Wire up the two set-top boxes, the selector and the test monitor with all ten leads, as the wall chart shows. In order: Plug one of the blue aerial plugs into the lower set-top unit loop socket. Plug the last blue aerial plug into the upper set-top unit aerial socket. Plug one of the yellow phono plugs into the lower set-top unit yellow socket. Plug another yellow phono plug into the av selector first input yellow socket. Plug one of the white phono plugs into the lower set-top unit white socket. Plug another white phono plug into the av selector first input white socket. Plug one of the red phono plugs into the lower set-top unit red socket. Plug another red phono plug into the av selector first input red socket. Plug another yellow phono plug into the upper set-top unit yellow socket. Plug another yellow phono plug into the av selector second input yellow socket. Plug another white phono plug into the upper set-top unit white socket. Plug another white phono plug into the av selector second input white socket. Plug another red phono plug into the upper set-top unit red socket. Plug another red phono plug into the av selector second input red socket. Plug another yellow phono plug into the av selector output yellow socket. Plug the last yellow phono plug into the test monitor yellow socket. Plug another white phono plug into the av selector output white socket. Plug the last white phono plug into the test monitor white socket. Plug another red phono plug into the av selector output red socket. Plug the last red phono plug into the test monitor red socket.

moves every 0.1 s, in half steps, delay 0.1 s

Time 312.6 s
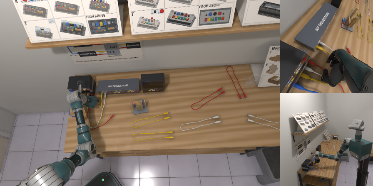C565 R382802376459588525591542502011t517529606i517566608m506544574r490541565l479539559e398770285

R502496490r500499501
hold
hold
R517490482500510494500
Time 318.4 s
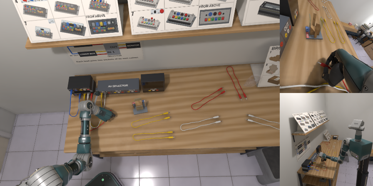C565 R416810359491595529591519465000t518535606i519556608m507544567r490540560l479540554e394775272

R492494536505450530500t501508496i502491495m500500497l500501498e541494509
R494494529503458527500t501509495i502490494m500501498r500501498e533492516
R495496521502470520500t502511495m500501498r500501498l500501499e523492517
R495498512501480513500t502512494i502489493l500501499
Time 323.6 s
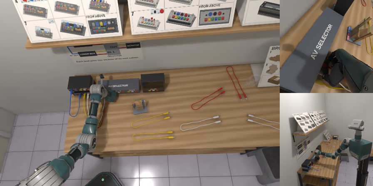C565 R412813391458588522590543499005t515532606i518560608m507545563r489543556l478542551e398763297

R503492495t502498500i499505500m500500506r500498507l501498506
R506484492i500501500m500500506l501500503
R512472484501500501500t501500500i500498500m500500506r500500504l500501503
R513464472r500500502l500500502
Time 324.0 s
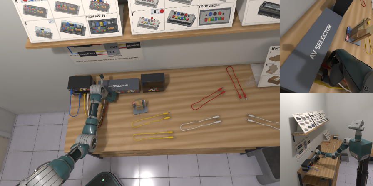C565 R413811390459588522590543499011t517529606i517566608m507544571r490540563l478540556e399763295

R511460452504498502500r500500502
R509462438506496500500
R509466441r500500501l501500501
R505474455503498500500l501500501
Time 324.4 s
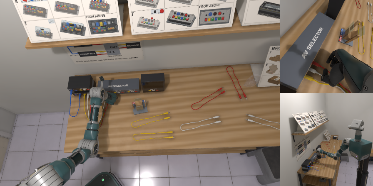C565 R415803380458587524590543501010t517529606i517565608m507544574r490541565l478540558e401769286

R501486475
Rl500499501e510502493
hold
hold
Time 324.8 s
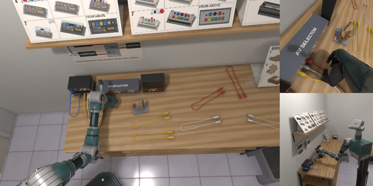C565 R416801376458587525590543502010t517529606i517565608m507544574r490541566l478539560e402770283

R505494490500488497500t500497500i500503500
R510486481499476493500t499491500i499508500
R517478471498462489500t498487501i498513500
R520474463498452483500t497485508i498516508
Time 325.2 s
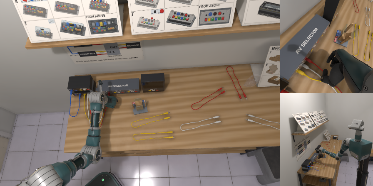C565 R417799373459589519591540513019t517523606i517571608m507544574r490541566l478539560e407771280

R522472462500446482500t498485515i498517517
R521470460500444482500t498482515i500517515
R521470460502444482500t502487509
R521470460505444482500t502492503e565488453
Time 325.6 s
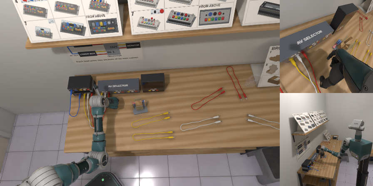C565 R422793365468595503584527547052t514502623i515594625m507544574r490541566l478539560e419770272

R522472459505446482500i500501500e564484448
R522472459508446482500e561482445
R521470460511446485500t499499500
R519470461511446485500
